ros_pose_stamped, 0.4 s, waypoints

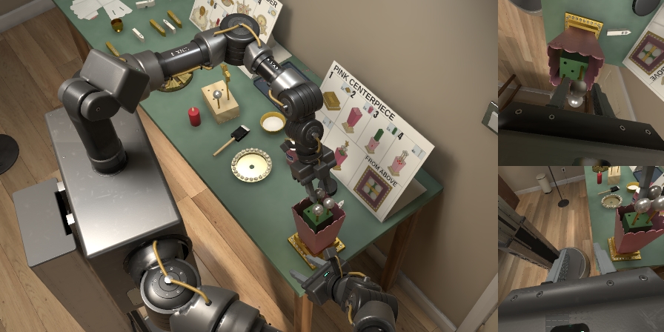R 374 -171 270, -26 78 -57, 95 31 0, 45. L 515 7 252, 7 -36 -93, 98 20 0, 40. Base. Camera 90 -694 1565, 18 54 -82, 92 -40 -6
right_pose: {position: {x: 0.3739, y: -0.1705, z: 0.2704}, orientation: {x: -0.518, y: -0.717, z: -0.275, w: 0.377}}
right_gripper: {position: 0.0447}
left_pose: {position: {x: 0.5145, y: 0.0073, z: 0.2518}, orientation: {x: 0.623, y: 0.759, z: -0.120, w: 0.146}}
left_gripper: {position: 0.0401}
base: {forward: 0.0000, left: 0.0000, turn_left: 0.000}

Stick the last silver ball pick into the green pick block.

right_pose: {position: {x: 0.3738, y: -0.1703, z: 0.2704}, orientation: {x: -0.518, y: -0.717, z: -0.275, w: 0.377}}
left_pose: {position: {x: 0.5107, y: 0.0234, z: 0.2979}, orientation: {x: 0.610, y: 0.771, z: -0.116, w: 0.144}}
base: {forward: 0.0001, left: 0.0000, turn_left: 0.000}
